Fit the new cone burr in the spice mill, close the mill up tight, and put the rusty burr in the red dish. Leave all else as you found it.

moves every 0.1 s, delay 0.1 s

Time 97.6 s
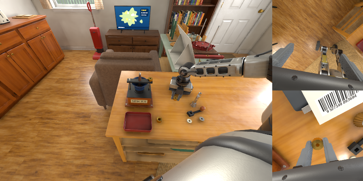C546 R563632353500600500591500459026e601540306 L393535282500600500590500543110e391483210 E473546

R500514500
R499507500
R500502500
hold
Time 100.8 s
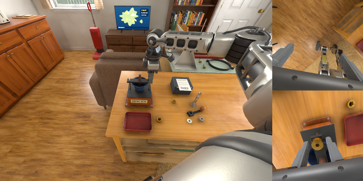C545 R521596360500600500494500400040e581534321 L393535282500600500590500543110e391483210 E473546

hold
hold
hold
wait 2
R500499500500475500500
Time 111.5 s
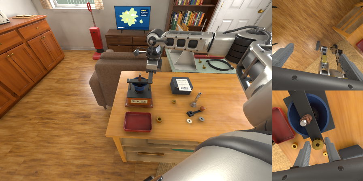C545 R521595361500600500542500591034e581533321 L393535282500600500590500543110e391483210 E473546

R500500500500560500500
R500500500501560500500
R500500500501560500500
R500500500500560500500e500499500
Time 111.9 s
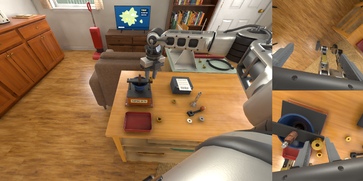C545 R521595360500600500597500524034e581533321 L393535282500600500590500543110e391483210 E473546

R500500500500560500500
R500500500500560500500
R500500500500560500500
R500500500500560500500e499497501
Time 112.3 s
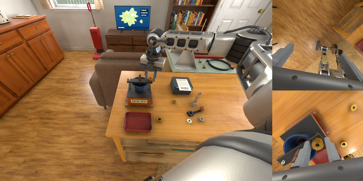C545 R521595360500600500580500439034e581534321 L393535282500600500590500543110e391483210 E473546

R500500500500560500500
R500500500500560500500
R500500500500546500487
R500500500500523500500
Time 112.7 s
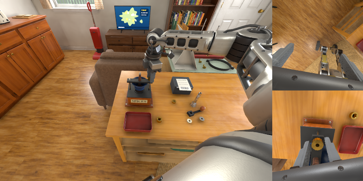C545 R521595360500600500505500400032e581533321 L393535282500600500590500543110e391483210 E473546

hold
hold
R500500500500486500494
R500500500500462500500
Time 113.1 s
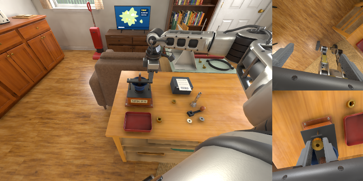C545 R521595360500600500495500400026e581533321 L393535282500600500590500543110e391483210 E473546

R500500500500446500500
R500500500500441500500
R500500500500440500500e499497501
R500500500500440500500
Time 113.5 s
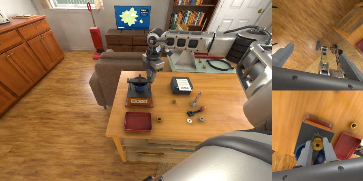C545 R521595361500600500567500426026e581533321 L393535282500600500590500543110e391483210 E473546

R500500500500440500500
R500500499500440500500
R500500499500440500500
R500500499500440500500
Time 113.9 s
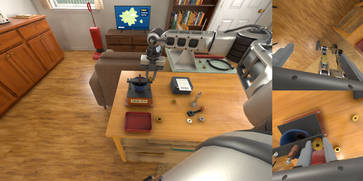C545 R521595361500600500600500506026e581533321 L393535282500600500590500543110e391483210 E473546

R500500499500440500500e499496501
R500500500500440499500
R500500500500440499500
R501500500500440500500
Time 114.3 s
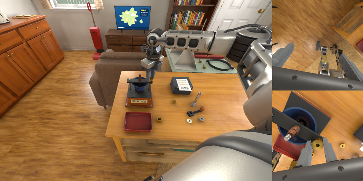C545 R521595361500600500557500582026e581533321 L393535282500600500590500543110e391483210 E473546

R501500500500440500500
R501500500500440500500
R501500500500440499500
R501500500500440499500
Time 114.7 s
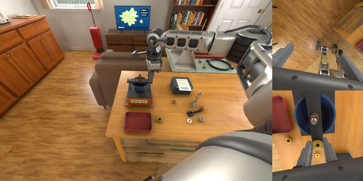C545 R521595360500600500472500596026e581534321 L393535282500600500590500543110e391483210 E473546

R501500500500440500500e499497501
R500500500500440500500
R500500500500440500500
R500500500500440500500
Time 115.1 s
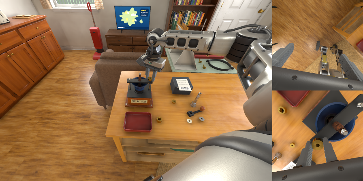C545 R521595360500600500408500538026e581533321 L393535282500600500590500543110e391483210 E473546

R500500500500440500500
R500500500500440500500
R500500500500453500510
R500500500500477500508
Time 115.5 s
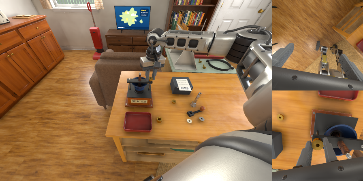C545 R521595360500600500411500454026e581534321 L393535282500600500590500543110e391483210 E473546

hold
hold
R500499500500513500500e499496501
R500499500500537500500
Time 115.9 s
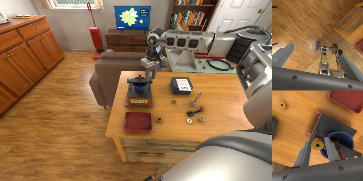C545 R521595360500600500416500446034e581533321 L393535282500600500590500543110e391483210 E473546

R500500500500554500500
R500500500500559500500
R500500500500560500500
R500500500500560500500
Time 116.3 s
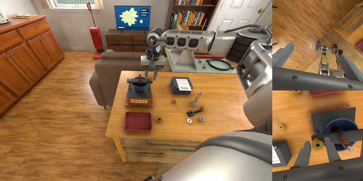C545 R521595360500600500402500520034e581533321 L393535282500600500590500543110e391483210 E473546

R500501500500560500500e499497501
R500500500500560500500
R500500500500560500500
R500500500500560500500
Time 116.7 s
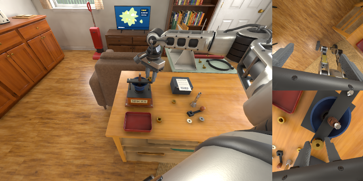C545 R521595360500600500455500589034e581533321 L393535282500600500590500543110e391483210 E473546

R500500500500560500500
R500500500500560500500
R500500500500560500500e499498501
R500500500500560500500
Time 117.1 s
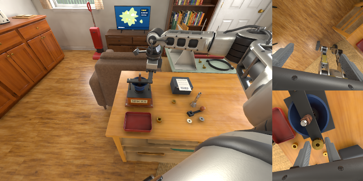C545 R521595360500600500542500591034e581533321 L393535282500600500590500543110e391483210 E473546

R500500500500560500500
R500500500500560500500
R500500500500560500500
R500500500500560500500
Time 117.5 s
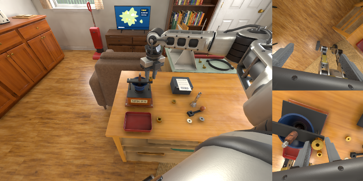C545 R521595360500600500597500524034e581533321 L393535282500600500590500543110e391483210 E473546

R500500500500560500500e499497501
R500500500500560500500
R500500500500560500500
R500500500500560500500
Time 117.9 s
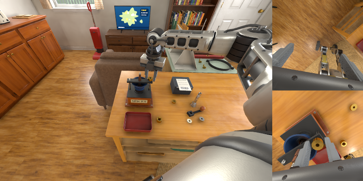C545 R521595360500600500580500439034e581533321 L393535282500600500590500543110e391483210 E473546

R500500500500560500500
R500500500500560500500
R500500500500546500500
R500500500500523500500
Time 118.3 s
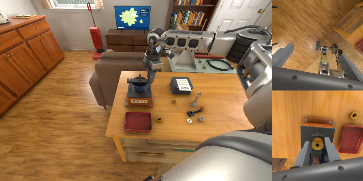C545 R521595360500600501505501400034e581534321 L393535282500600500590500543110e391483210 E473546

hold
hold
R500500500500499500487
hold
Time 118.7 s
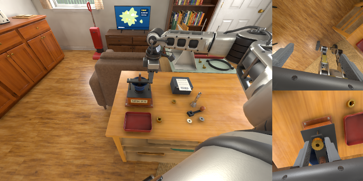C545 R521595360500600501493501400034e581534321 L393535282500600500590500543110e391483210 E473546

hold
hold
R500500500500496500500
R500500500500475500494e499496501
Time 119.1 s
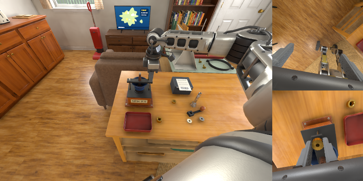C545 R521595360500600501494501400026e581534321 L393535282500600500590500543110e391483210 E473546

R500500500500453500500
R500500500500442500500
R500500500500440500500
R500500500500440499500
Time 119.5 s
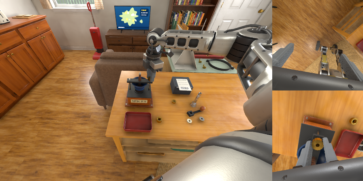C545 R521595361500600500559500419026e581533321 L393535282500600500590500543110e391483210 E473546

R500500500500440499500
R500500500500440500500e499497501
R500500500500440500500
R500500500500440500500
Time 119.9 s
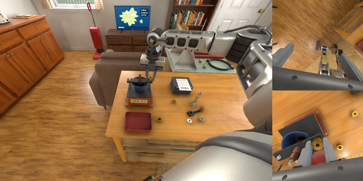C545 R521595361500600500600500496026e581533321 L393535282500600500590500543110e391483210 E473546

R500500500500440500500
R500500500500440500500
R500500500500440500500
R500500500500440500500
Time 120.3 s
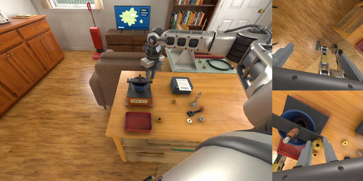C545 R521595361500600500566500575026e581533321 L393535282500600500590500543110e391483210 E473546

R500500500500440500500e499496501
R500500500500440500500
R500500500500440500500
R500500500500440500500
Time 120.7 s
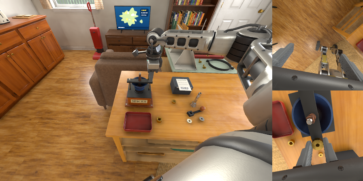C545 R521595361500600500483500598026e581533321 L393535282500600500590500543110e391483210 E473546

R500500500500440500500
R500500500500440500500
R500500500500440500500
R500500500500440500500e499497501
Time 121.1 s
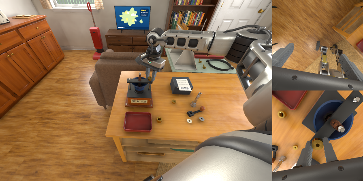C545 R521595360500600500412500548026e581534321 L393535282500600500590500543110e391483210 E473546

R500500500500440500500
R500500500500440500500
R500500500500444500510
R500500500500465500508
